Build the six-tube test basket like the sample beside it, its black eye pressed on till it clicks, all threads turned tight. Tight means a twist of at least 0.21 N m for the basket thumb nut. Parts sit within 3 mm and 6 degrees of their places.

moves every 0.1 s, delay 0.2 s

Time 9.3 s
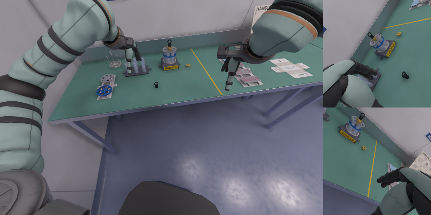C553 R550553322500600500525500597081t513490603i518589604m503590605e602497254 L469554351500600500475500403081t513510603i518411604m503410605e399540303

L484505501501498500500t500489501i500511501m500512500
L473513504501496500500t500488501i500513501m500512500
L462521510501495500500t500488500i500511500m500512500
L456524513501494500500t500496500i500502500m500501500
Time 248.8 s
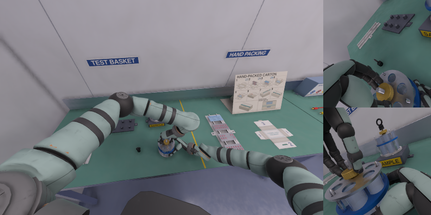C544 R507647324409534477476500597081t512494604i516590604m503583606e591586272 L504629323500600499600500504032t512482604i520438605m506439605e462558320

Rt499490494i501508493 Lm500499500
Ri500499501
Ri500495505
Rt501499499
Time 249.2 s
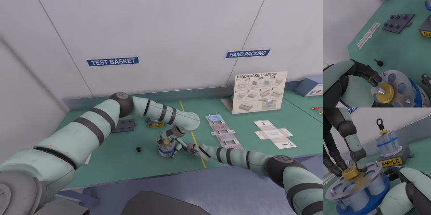C544 R507647324409534477475500597081t512477597i518608591m503603597e591586272 L504629323500600499600500504043t513488604i520433605m506433605e462558320

hold
Ri500499501
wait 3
L499494499
L499487499
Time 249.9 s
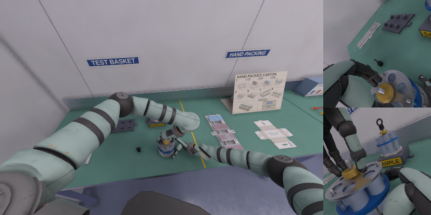C544 R507647324409534477475500597081t512476595i518603595m503604597e591586272 L504629323500600499600500504043t513488604i520433605m506433605e462558320

R505496500 L499478499500499500500
R513493502 L497471499500498500500
R519491504 L493476499500493501500
R522490505 L489489499500486502500
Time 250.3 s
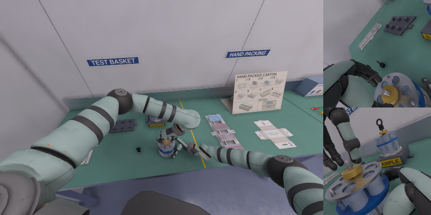C544 R508646324409534477475500597081t512476595i518603595m503604597e591585272 L504624323500600500600500505042t513488604i520433605m506433605e461554321

R522485505 L486497499500482502500
R520478504 L485499499499481501500
R514467503 L485498498499481501500
R507455501 L485498498499481502500
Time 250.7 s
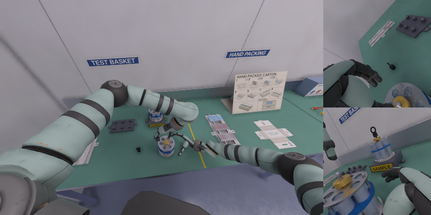C544 R517642327409534477476500597081t512476595i518603595m503604597e596580272 L500618323498600500597502523042t513488604i520433605m506433605e458547322

R508449498500500500500 L485499498499482502500
R514448495 L485499498500482501500
R523453492 L485500498500482501500
R532460490 L485501499499482501500
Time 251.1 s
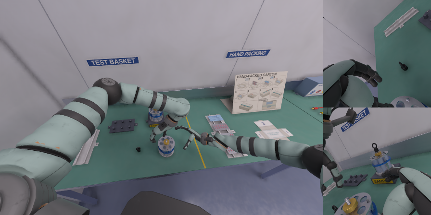C544 R523624328409535478476500597081t512476595i518603595m503604597e606566271 L494618323497600498587504549042t513488604i520433605m506433605e453546323

R537465490 L485502499499481501500
R537469490 L485503499499481501500
R530476491 L485505499499482501500
R520483493 L485506498499482501500
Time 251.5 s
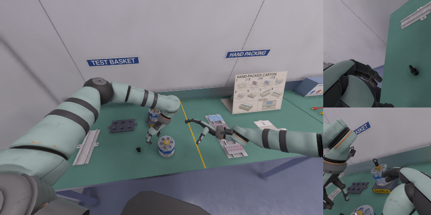C544 R536606324409535478476500597081t512476595i518603595m503604597e616549264 L487619323496600496569506572042t513488604i520433605m506433605e445546323

R510490497 L484507498498482500500
R503496499 L484507499498482500500
L485507499499482501500
R499499499 L485507499499481501500
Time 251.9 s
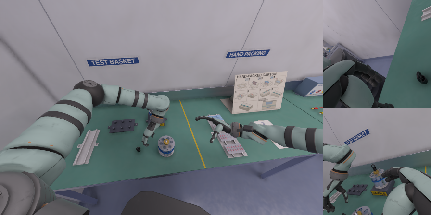C544 R546599321409534478476500597081t512476595i518603595m503604597e621542259 L481622322496600493546508588042t513488604i520433605m506433605e436548323

L485507498499482500500
L485507498499482500500
L485507498499482500500
L485507498498482500500
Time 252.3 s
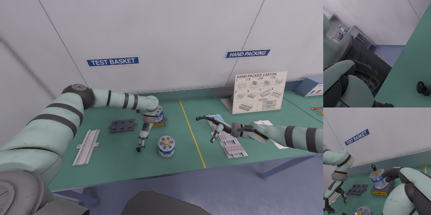C544 R546599321409534477476500597081t512476595i518603595m503604597e621542259 L475626322498599490520510598042t513488604i520433605m506433605e426551321

L485507499498482500500e481503493
L485508499499481500500e480502492
L485508498499482500500e480503491
L487507498499484499500
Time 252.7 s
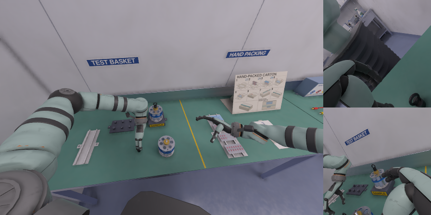C544 R546599321409534477476500597081t512476595i518603595m503604597e621542259 L468630322501599487492513599042t513488604i520433605m506433605e417552318

L491510498499489499500
L495513499500494500500
L498509500
L500503499
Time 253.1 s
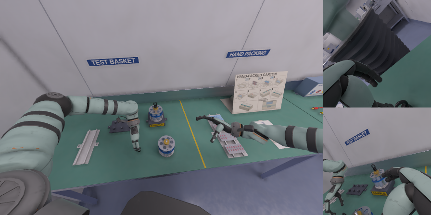C544 R546599321409534477476500597081t512476595i518603595m503604597e621541259 L463634321505599486469514594042t513488604i520433605m506433605e409554314

L500499499500500500500
hold
Lt500499500i500501500m500501500
L500503500t500495500i500505500m500505500
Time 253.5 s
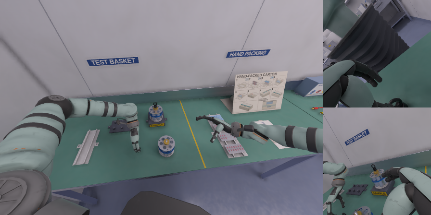C544 R546599321409534477476500597081t512476595i518603595m503604597e621541259 L463637321505599486467514593042t513488604i520433605m506433605e409556313

L501510501
L501513501t500495500i500505500m500505500
L500513500t500496500i500505500m500505500
L500512500t500499500i500501500m500501500
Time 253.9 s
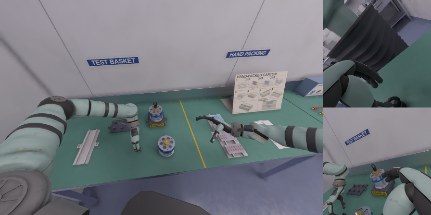C544 R546599321409534477476500597081t512476595i518603595m503604597e621541259 L463639322505599486467514593036t513485604i520437606m506436605e410558314

L500511499t500494499i500503499m500503499e503514498
L500506498t500498500i500501500m500501500e501511498
Lt500496499i500503499m500503499
L500499499t500501500i500499500m500500501
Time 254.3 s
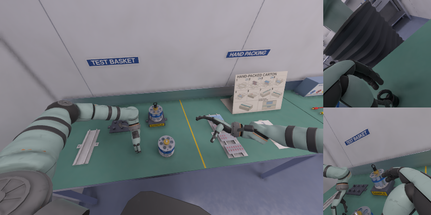C544 R546599321409534477476500597081t512476595i518603595m503604597e621541259 L463646322505599486467515593028t513481604i520440605m506440605e411563313

Li501500500
Li500499501m500500501
Lt500497501i500504501m500506500
Li500505500
Lt500496500i500506499m500506499
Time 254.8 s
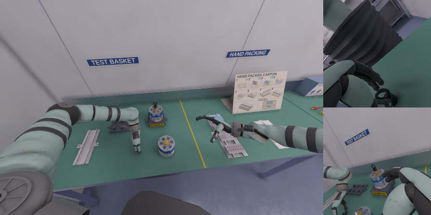C544 R546599321409534477476500597081t512476595i518603595m503604597e621541259 L463646322505599486467514593026t513480604i520441605m506442606e411564313

Lt500495500i500507500m500506500
Lt499495500i500505500m500506500
Lt500495500i500505500m500505500
Lt500495500i500506500m500506500
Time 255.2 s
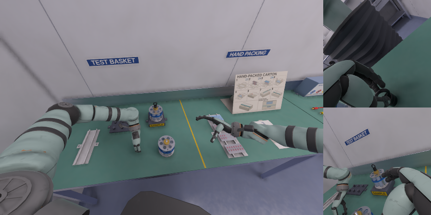C544 R546599321409534477476500597081t512476595i518603595m503604597e621541259 L463646322505599486467514593013t513475605i520449606m506450606e411564313

Lt500495500i500505500m500506500
Lt500495500i500506500
Lt500494500
Lt500497499i500502499
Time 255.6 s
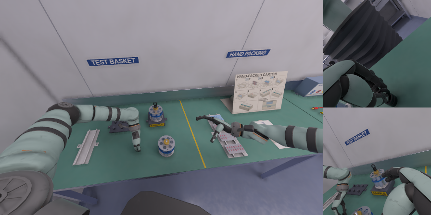C544 R546599321409534477476500597081t512476595i518603595m503604597e621541259 L463646322505599486467514593001t513469605i520455606m506457606e411564313

Lt500494497i499504498m499504498
Lt501489495i498506497m499507496
Lt502486495m499507496
Li499502498
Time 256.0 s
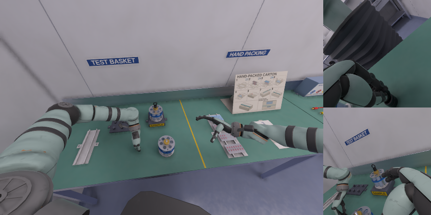C544 R546599321409534477476500597081t512476595i518603595m503604597e621541259 L463646322505599486467514593000t512468605i520459605m505458606e411564313

Lt503485495i499503499m499507497
hold
hold
L500492499
